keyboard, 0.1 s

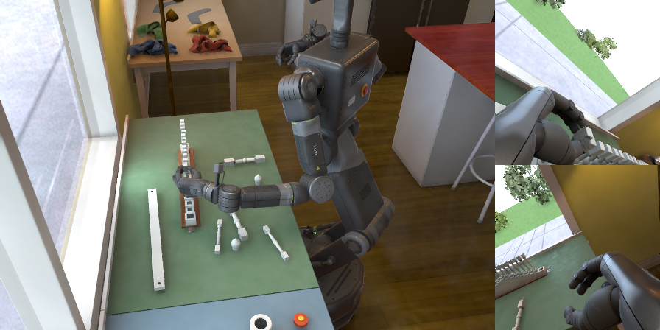R 169 815 1890, -32 50 -81, -93 0 37, 24, tips 15 27 124, 24 66 125, 6 66 125, -10 40 66, -22 39 59. L -214 909 1207, -28 8 96, 96 -4 29, 10, tips 15 -33 124, 24 -57 125, 7 -59 125, -10 -43 56, -22 -42 51. Base. Camera 1893, 0 59 80, 100 0 0

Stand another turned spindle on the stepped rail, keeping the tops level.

L> f1 x10
